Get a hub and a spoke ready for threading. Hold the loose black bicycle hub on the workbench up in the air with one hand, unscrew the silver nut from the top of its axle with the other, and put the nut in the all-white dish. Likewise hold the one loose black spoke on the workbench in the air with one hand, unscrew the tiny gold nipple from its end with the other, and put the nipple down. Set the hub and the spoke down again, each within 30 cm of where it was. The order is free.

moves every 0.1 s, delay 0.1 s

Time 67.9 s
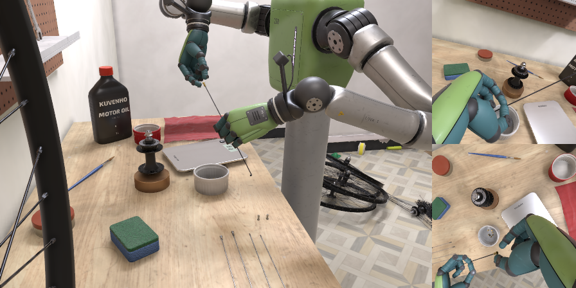C522 R492555489541556428443577528004t515533624i516561626m507543574r490541566l478539560e465514598 L509580460463564567588501548000t518461606i519449608m507456568r490458560l478460554e629576444

hold
R499500499500500500500
R500500499
R502501496501499500500
R504503492502499501500t500503500i500496500
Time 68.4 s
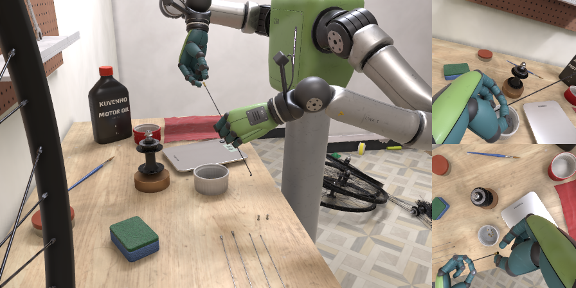C522 R492555489541556428443577528004t515533624i516561626m507543574r490541566l478539560e465514597 L509580460463564567588501548000t518461606i519449608m507456568r490458560l478460554e629576444

R504504491t499505500i500494500
R503504494i500493500
Rt500505500i501493499
R500501499t500505500
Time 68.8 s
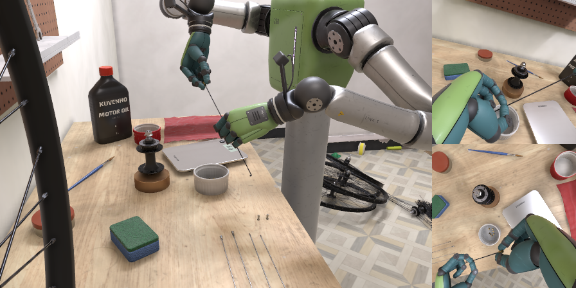C522 R494557486541558430442576529000t515537625i516554626m507543574r490541566l478539560e466514593 L509580460463564567588501548000t518461606i519449608m507456568r490458560l478460554e629576444

Rt500501499
Rt500502499i500497499r500500499l500500499
Rt501502499m500500499l500500498
Rm500500498r500500498
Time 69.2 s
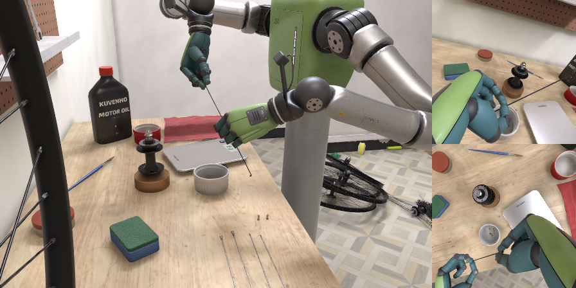C522 R494557486541558430442576529000t515537625i516553626m507543574r490541565l478539559e466515593 L509580460463564567588501548000t518461606i519449608m507456568r490458560l478460554e629576444

R500500500498498502500
R500500500490487516500
R500500500482475531500
R500499501478469538500e496503526
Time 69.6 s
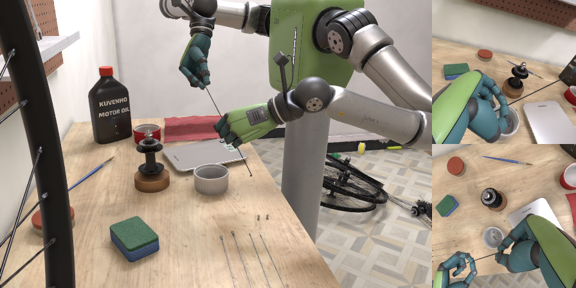C522 R494557486541558429427568513000t515537625i516553626m507543572r490541564l478539558e466515595 L509580460463564567588501548000t518461606i519449608m507456568r490458560l478460554e629576444

R500500500478468539500e495509528
R501500500477468540500e495519529
R501500500477468539500e496527530
R500499500477467539500e497533529
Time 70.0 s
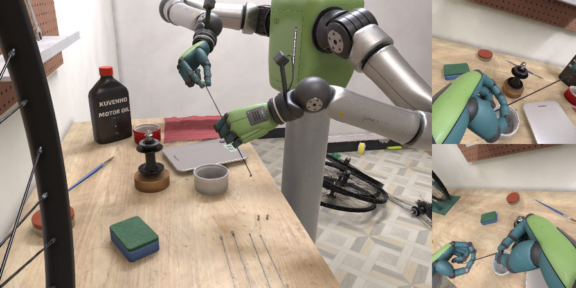C522 R494557486541558430410511457000t515537625i516553626m507543572r490541564l478539558e464519606 L509580460463564567588501548000t518461606i519449608m507456568r490458560l478460554e629576444

R500499500476468539500e499537526
R499500500476468539500e502541522
R499500500477468539500
R499500500477468539500
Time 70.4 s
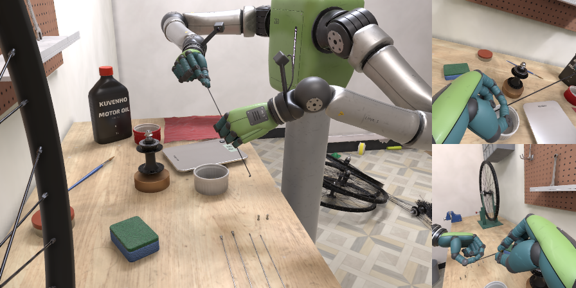C522 R494556486541558430462441429000t515537625i516553626m507543572r490541564l478539558e464538618 L509580460463564567588501548000t518461606i519449608m507456568r490458560l478460554e629576444

R499501500477468538500
R499501500477468538500
R499501500477468538500
R500500500477468539500
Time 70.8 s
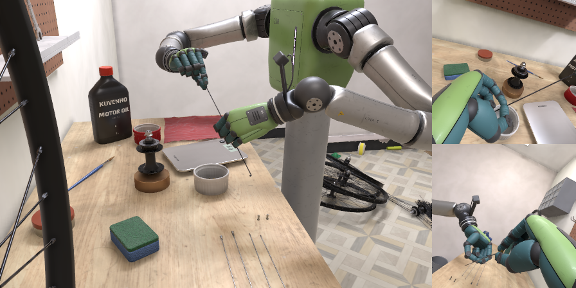C522 R494557486540558430526419448000t515537625i516553626m507543572r490541564l478539558e465550615 L509580460463564567588501548000t518461606i519449608m507456568r490458560l478460554e629576444

R500500500477467539500
R500499500477467539500
R501499500478468539500
R501499500478468539500
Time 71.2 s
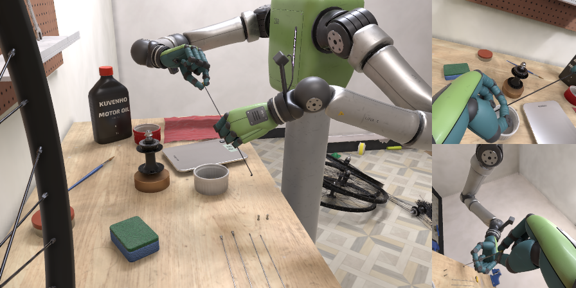C522 R494557486540557429586450508000t515537625i516553626m507543572r490541564l478539558e466548596 L509580460463564567588501548000t518461606i519449608m507456568r490458560l478460554e629576444

R501499500478467540500
R501500500478468539500
R501500500478468539500
R500500500479468540500
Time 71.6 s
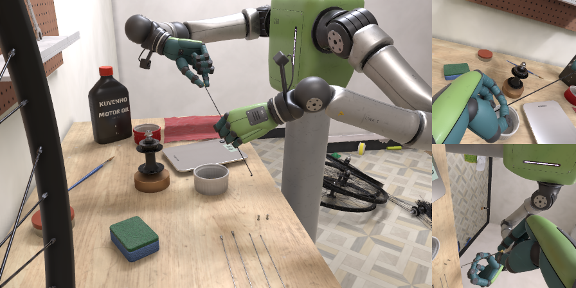C522 R494557486541557429584506553000t515537625i516553626m507543572r490541564l478539558e467539586 L509580460463564567588501548000t518461606i519449608m507456568r490458560l478460554e629576444

R501499500478468540500
R501499500478468539500
R500500501478469539500
R499500500478469539500
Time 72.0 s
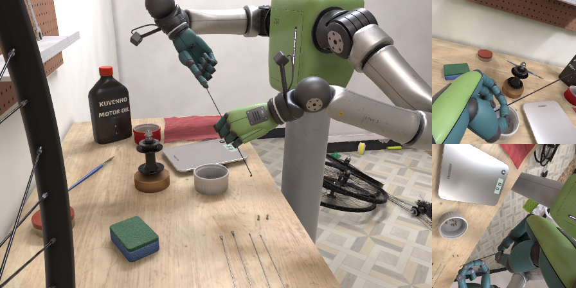C522 R494557486541558429521570569000t515537625i516553626m507543572r490541564l478539558e468526583 L509580460463564567588501548000t518461606i519449608m507456568r490458560l478460554e629576444

R500500500478468539500
R500500501478468539500e496485520
R500499501479470536500
R500499500487482522500
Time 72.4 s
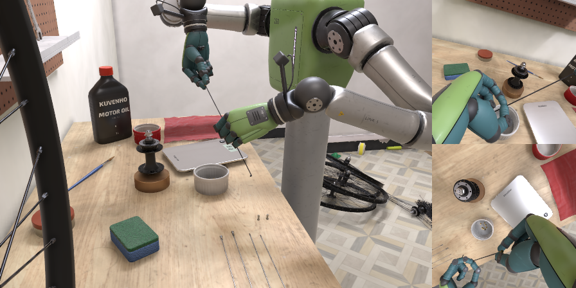C522 R494557486541558430457580541000t515537625i516553626m507543572r490541564l478539558e466521589 L509580460463564568588501548000t518461606i519449608m507456568r490458560l478460554e629576444

R500500500495494508500
hold
hold
hold
hold
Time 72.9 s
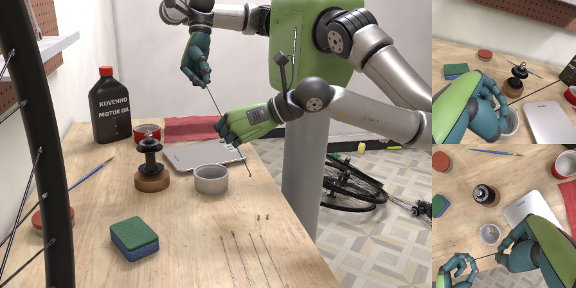C522 R494557486541558429442576529000t515537625i516553626m507543572r490541564l478539558e466520593 L509580460463564567588501548000t518461606i519449608m507456568r490458560l478460554e629576444

R499500500501501499500t500501500i500499500
R499500500502502497500t500499500i500499500
R499500500503503496500i500501500
R500500500504506493500t500498500i500502500
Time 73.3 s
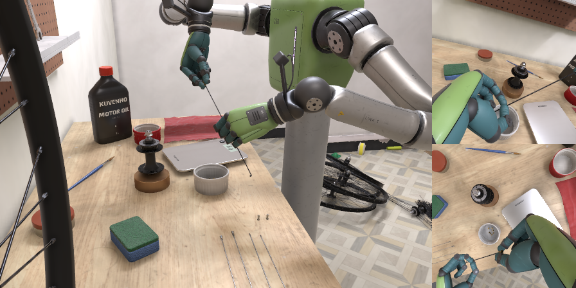C522 R494557486541558430445577532000t515536625i516553626m507543572r490541564l478539558e466520592 L509580460463564567588501548000t518461606i519449608m507456568r490458560l478460554e629576444

R500499500512517480500t500498500
R499499500520528467500t500498499i499506500
R499499500523533460500t500496499i498514500m500500501r500500501l500500501
R500499501523533459500i498512500m500500502r500500502
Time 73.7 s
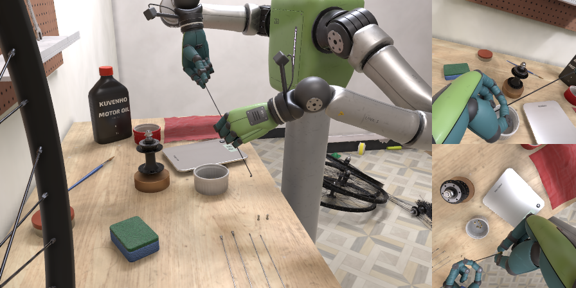C522 R493557486540558430488580559000t515534624i516553626m507543572r490541564l478539558e467521587 L509580460463564567588501548000t518461606i519449608m507456568r490458560l478460554e629576444

R500499501523533459500t500499500i499505498
R499499501524534458500t500502500i500500499l501500501
R499500501524534458500i500498500
R499500501523534459500
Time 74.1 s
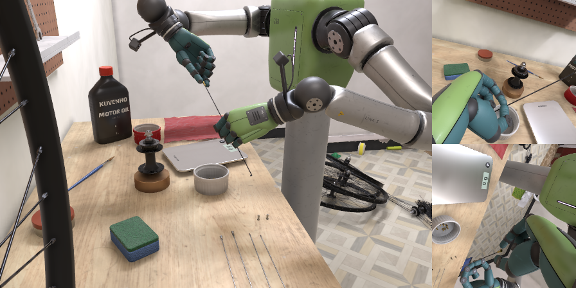C522 R493556487541558430563538568005t515532624i515561625m507543574r490541566l479539559e468529583 L509580460463564567588501548000t518461606i519449608m507456568r490458560l478460554e629576444

R500499501523534459500
R500499501524534458500
R499499501524534458500
R499499501523534459500e497525540
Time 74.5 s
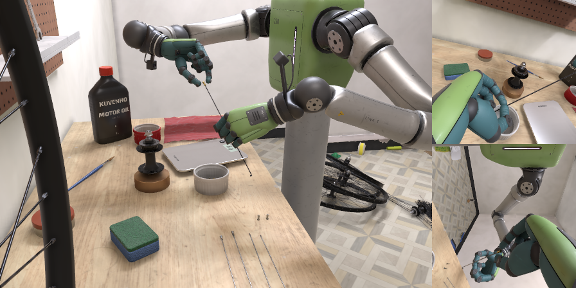C522 R493556487541559430591468526003t515533624i515560626m507543574r490541566l479539559e467542589 L509580460463564567588501548000t518461606i519449608m507456568r490458560l478460554e629576444

R500499502523534459500
R500500502524534458500
R500500502523534459500
R500500501523535459500
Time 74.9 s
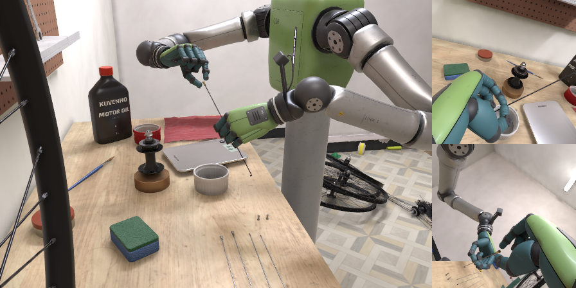C522 R493555487541559430552422466003t515533624i515560626m507543574r490541566l479539559e466551607 L509580460463564567588501548000t518461606i519449608m507456568r490458560l478460554e629576444

R500500501523534459500
R501499501524534459500
R501499501524534459500
R500499502524535460500
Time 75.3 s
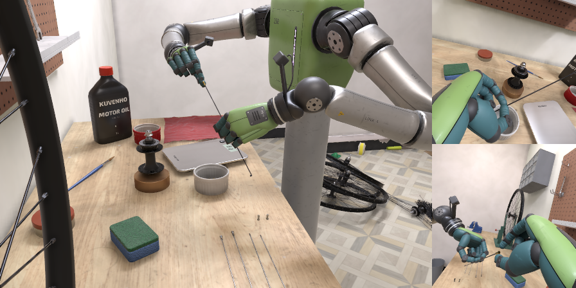C522 R493555488542557430466438429003t515533624i515560626m507543574r490541566l479539559e464538620 L509580460463564567588501548000t518461606i519449608m507456568r490458560l478460554e629576444

R499501502525534460500
R499501502525534460500
R500501501525534460500
R500500501525534460500e507454470
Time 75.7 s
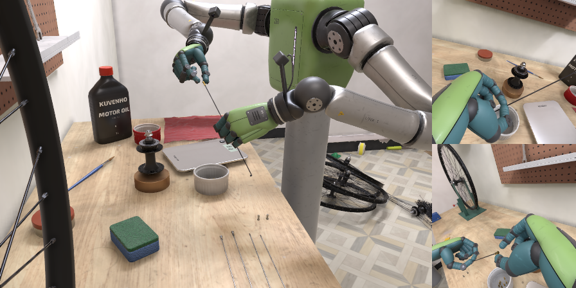C522 R492555488541557429413502451003t515533624i515560626m507543574r490541566l479539559e464516613 L509580460463564567588501548000t518461606i519449608m507456568r490458560l478460554e629576444

R500499500525534460500e509460470
R500498500525534459500e509473471
R501498500524533459500e507486472
R501497500522531462500e505495474
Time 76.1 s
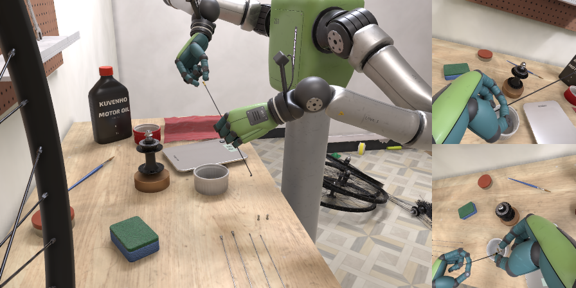C522 R492555489540558429424564509003t515533624i515560626m507543574r490541566l479539559e467504601 L509580460463564567588501548000t518461606i519449608m507456568r490458560l478460554e629576444

R501497499514519476500e503499484
hold
hold
hold
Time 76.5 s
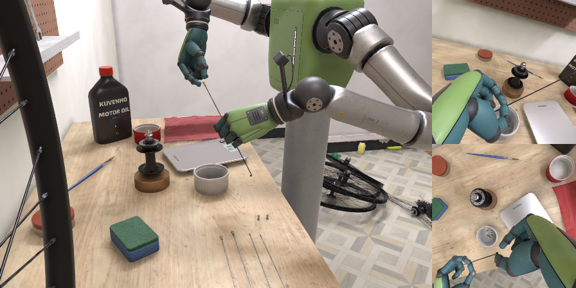C522 R492554489541558430443576530003t515533624i515560626m507543574r490541566l479539559e468504597 L509580460463564567588501548000t518461606i519449608m507456568r490458560l478460554e629576444

hold
R503501495501500500500
R506503491t500501500i500497500
R505504491501499500500t500504500i500495500
R503504495i501495500
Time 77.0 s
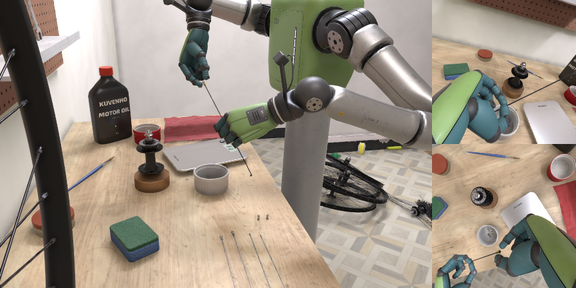C522 R493555487541559430442576530003t515533624i516560626m507543574r490541566l479539559e468504594 L509580460463564567588501548000t518461606i519449608m507456568r490458560l478460554e629576444

R501502498t500504500i501494500
R501501499t500504500i501494499
hold
Rt500501499i500498499
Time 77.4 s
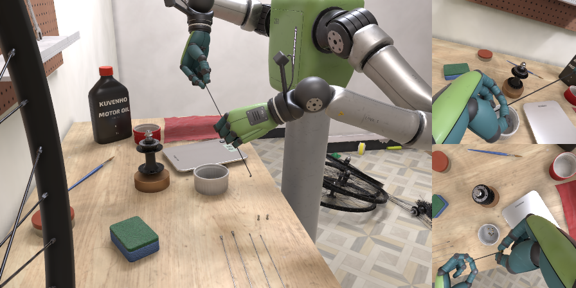C522 R494556486541559431442576530000t515537624i517553626m507543574r490541566l479539559e469505593 L509580460463564567588501548000t518461606i519449608m507456568r490458560l478460554e629576444

Rt501501499m500500499r500500499l500501499
Rm500500498r500500498l500501498
R500500500498498503500
R500500500490487516500
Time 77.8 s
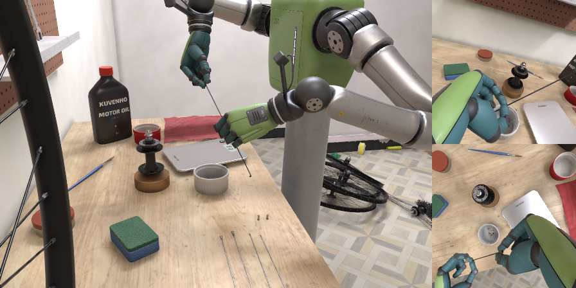C522 R494556486541559431442576530000t515537624i516553625m507544573r490541565l479540558e469505593 L509580460463564567588501548000t518461606i519449608m507456568r490458560l478460554e629576444

R499500500482474531500
R499500500478468537500
R500500500477468538500e494509526
R500499500477467539500
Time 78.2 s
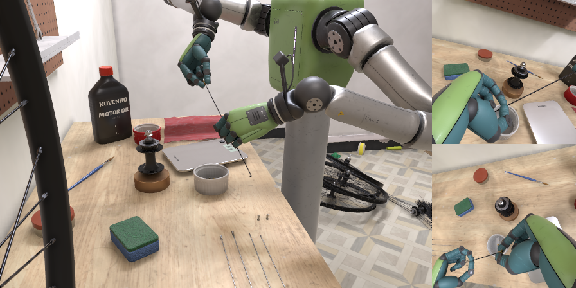C522 R494556485541559431414550492000t515537624i516553625m507544572r490541564l479540558e467505600 L509580460463564567588501548000t518461606i519449608m507456568r490458560l478460554e629576444

R501499500477467538500
R500500500477467538500
R499499500476467538500e494547526
R499498499476468538500e497551522
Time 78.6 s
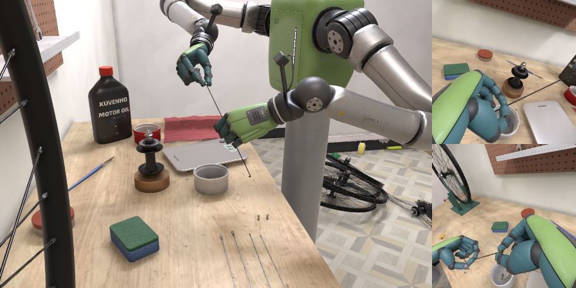C522 R494556485542560431421487441000t515537624i516553625m507544572r490541564l479540558e464517611 L509580460463564567588501548000t518461606i519449608m507456568r490458560l478460554e629576444

R499499500476468538500
R499500500476468538500
R498501500477468538500
R497501500477468538500
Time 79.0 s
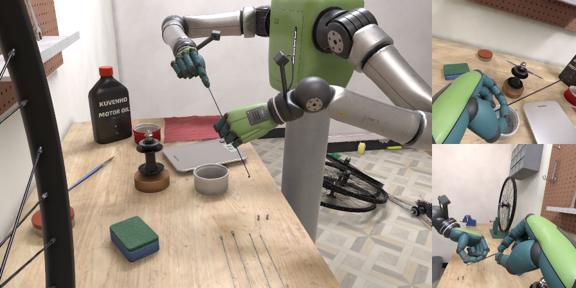C522 R495556486541560431480432429000t515537624i516553625m507544572r490541564l479540558e464539618 L509580460463564567588501548000t518461606i519449608m507456568r490458560l478460554e629576444

R498501500477467538500
R500501500477467537500
R500500500477467537500
R500499500477467538500
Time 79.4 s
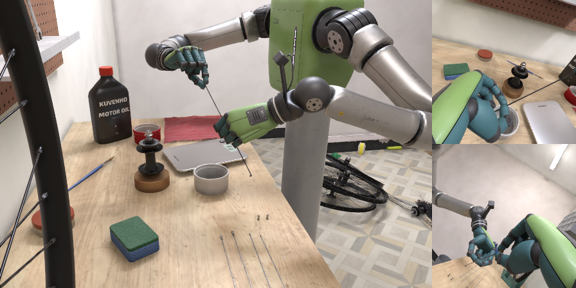C522 R494556486540560430552423464000t515537624i516553625m507544572r490541564l479540558e466553608 L509580460463564567588501548000t518461606i519449608m507456568r490458560l478460554e629576444

R501499500478467538500
R501499499478466539500
R501499499478467539500
R501498500478467539500
